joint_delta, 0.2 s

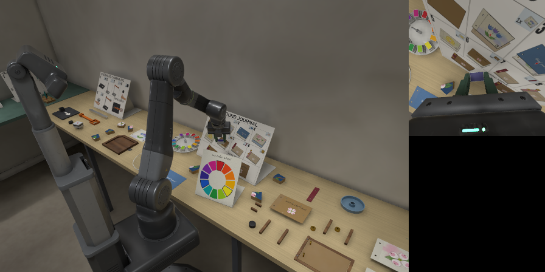R joints -26 34 92 11 35 -26, 553 200 171, 25 24 -94, 70 -71 0, 31. Torso joints 460. Base. Camera -180 -726 928, 48 70 -53, 80 -60 -7

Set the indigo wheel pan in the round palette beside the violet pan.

R428513488437488652470 B500500500
